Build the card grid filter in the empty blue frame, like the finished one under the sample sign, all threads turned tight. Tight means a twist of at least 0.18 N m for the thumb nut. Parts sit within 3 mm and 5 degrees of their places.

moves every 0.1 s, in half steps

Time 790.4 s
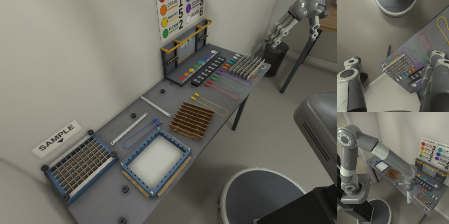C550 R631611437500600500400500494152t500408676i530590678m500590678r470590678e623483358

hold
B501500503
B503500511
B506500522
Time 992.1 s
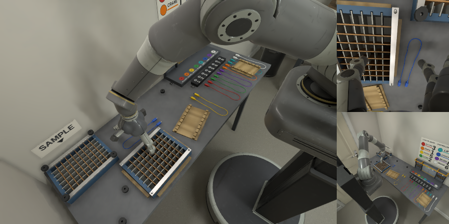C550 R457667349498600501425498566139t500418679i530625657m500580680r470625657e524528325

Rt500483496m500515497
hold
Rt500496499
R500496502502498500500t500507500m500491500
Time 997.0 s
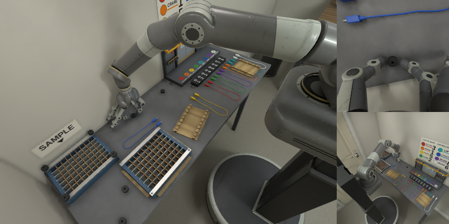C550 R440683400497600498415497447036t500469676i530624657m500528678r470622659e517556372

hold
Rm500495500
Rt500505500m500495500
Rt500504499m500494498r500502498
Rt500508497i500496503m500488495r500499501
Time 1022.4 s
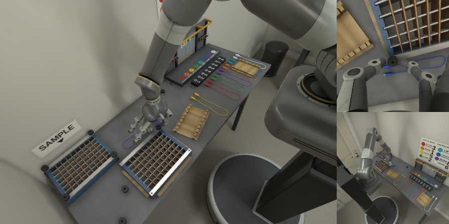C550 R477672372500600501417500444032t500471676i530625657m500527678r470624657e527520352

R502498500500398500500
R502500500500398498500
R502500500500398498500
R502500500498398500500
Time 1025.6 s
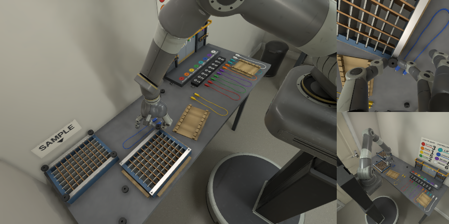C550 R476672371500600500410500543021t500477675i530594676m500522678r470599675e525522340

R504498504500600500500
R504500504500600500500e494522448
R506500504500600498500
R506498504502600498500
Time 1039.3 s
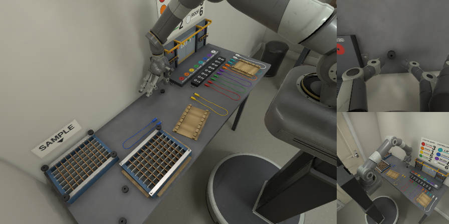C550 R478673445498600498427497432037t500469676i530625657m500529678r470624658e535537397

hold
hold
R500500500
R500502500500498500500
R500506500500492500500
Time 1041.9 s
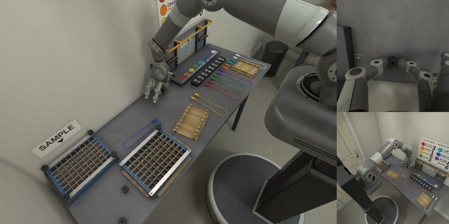C550 R479682445498600497443496418022t500476676i530615665m500522678r470614666e534545400

R500476500i500492505r500492505
R502464500i500492505
R500458500i500492505r500496503
R500464500i500492505r500494503
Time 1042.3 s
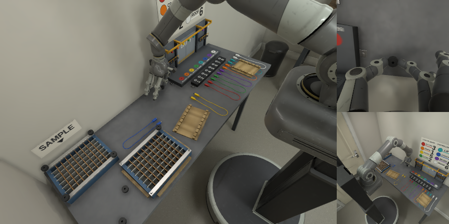C550 R479674445497600498443497418022t500476676i530605671m500522678r470607671e536539399

R500476498i500492505
Rr500501499
hold
hold
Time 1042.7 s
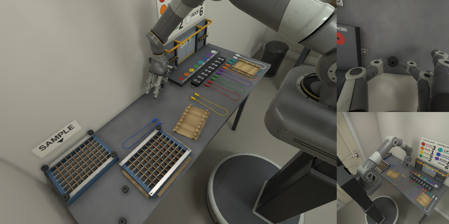C550 R479672445498600497443497418022t500476676i530599675m500522678r470602674e536537399

hold
R500488500
R502474498
R506462479500494500500
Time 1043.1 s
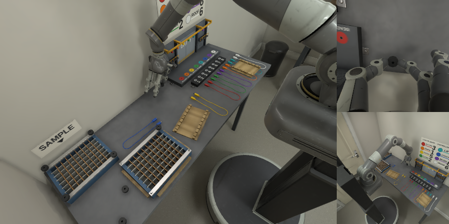C550 R479669444498600497444497417022t500476676i530599675m500522678r470603673e537535398

R515460457500484500500
R521472430500474500500
R527490408498468498500
R530500399498466498500
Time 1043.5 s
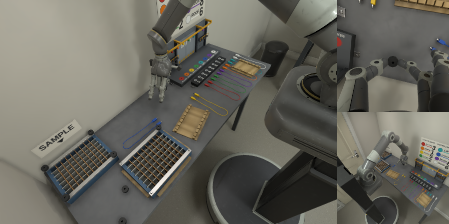C550 R484664427498600496462496408022t500476676i530599675m500522678r470603673e540523393

R530500399500464500500
R530500399500464500500e505460461
R530500399498466498500e501466460
R530500399498464498500
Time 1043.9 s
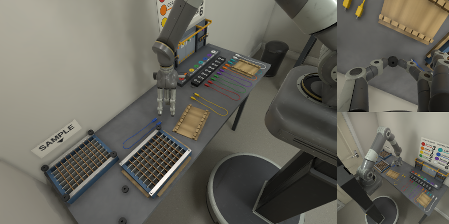C550 R491664404499600496489496401022t500476676i530599675m500522678r470603673e542514384

R530500401500464498500
R530500401500466500500
R530500397498464500500
R528498400498464498500
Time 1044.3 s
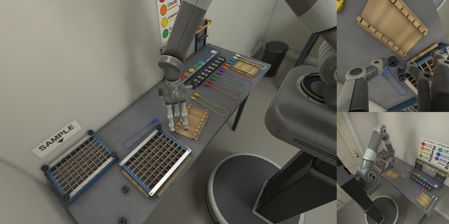C550 R498664382500600496518496402022t500476676i530599675m500522678r470603673e543508376

R528498400500464498500
R530500399500466500500
R530500401498466500500
R530500401498464498500
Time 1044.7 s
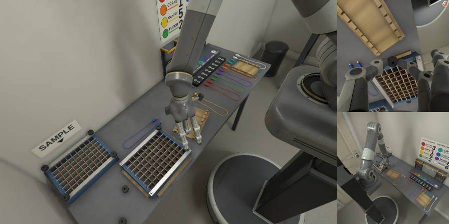C550 R505664359501600496544496410022t500476676i530599675m500522678r470603673e542504365

R530502401498464498500
R527504412500470498500
R523508428500476500500e492500444
R511516459498486500500e487508465
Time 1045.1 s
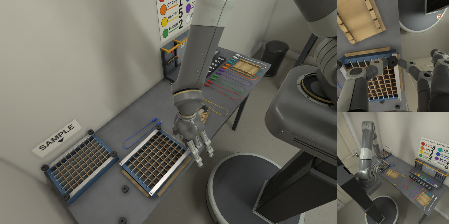C550 R511665341503600497562496422022t500476676i530599675m500522678r470603673e541503352

R505522488e483516491
R500514500e488510503
R500504502500500500500e496504502
Re500500502
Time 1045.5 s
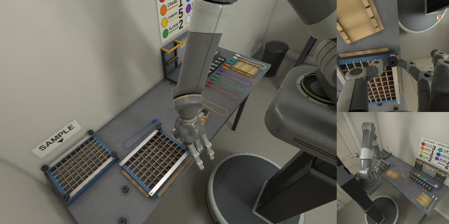C550 R511668341503600496563495422022t500476676i530599675m500522678r470603673e538505351

hold
hold
R500506500
R500510498
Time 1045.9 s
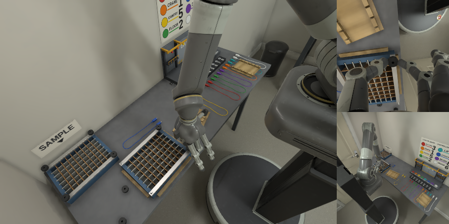C550 R511669341503600496563495422022t500476676i530599675m500522678r470603673e538505351

R500512498
R498510500
R500510502
R500510502
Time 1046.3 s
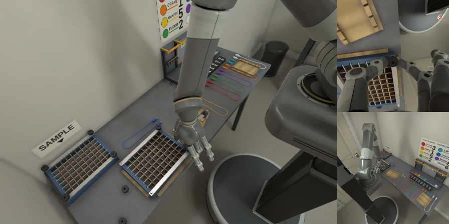C550 R511671341503600496563495422022t500476676i530599675m500522678r470603673e536507351

hold
hold
R502500500504512504500t500513495m500480492
R504500498508526505500t500515495m500478491
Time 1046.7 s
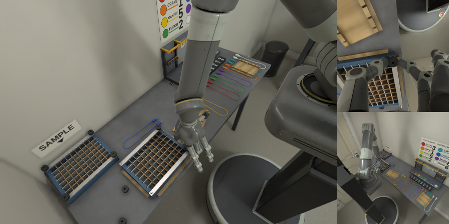C550 R511672341501600498557498418022t500477675i530599675m500522678r470603673e536507349

R502500496506544504500m500477491
R502500498502564502500
R500500500500584500500t500516494
R500500500500598500500
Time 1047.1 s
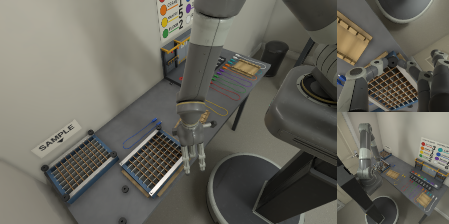C550 R511672341500600500505500400022t500476676i530599675m500521677r470603673e536507342

R500500498500600500500
R498500498500602500500
R498500500500602500500
R498500500500600500500
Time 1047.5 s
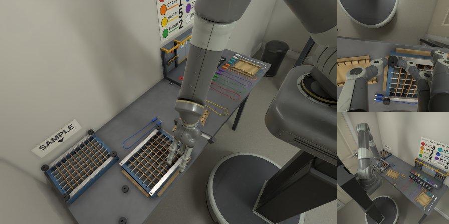C550 R511672341500600500431500427022t500476676i530599675m500521677r470603673e536507337

R498500500500600500500e501504466
R498500500500600500500
R498500500500600500500
R498500500500602500500
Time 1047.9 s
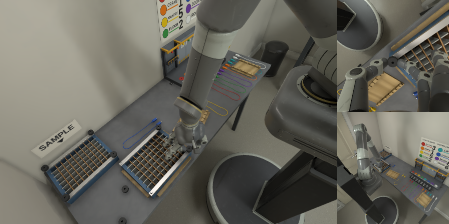C550 R511672341500600500400500498022t500476676i530599675m500521677r470603673e537508330

R498500500500602500500
R498500500500602500500e504510452
R498500500500600500500
R498500500500600500500
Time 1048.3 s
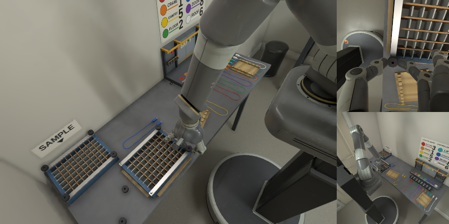C550 R511672341500600500429500571022t500476676i530599675m500521677r470603673e537510320

R500500500500600500500
R500500500500602500500e508520443
R500500500500602500500
R500500500500600500500
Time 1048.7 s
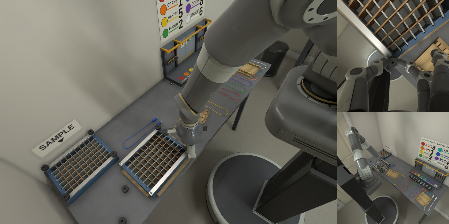C550 R511672341500600500502500600022t500476676i530599675m500521677r470603673e539514308

R502500500500602500500
R502500500500602500500
R502500500500600500500e508526453
R502500500500600500500
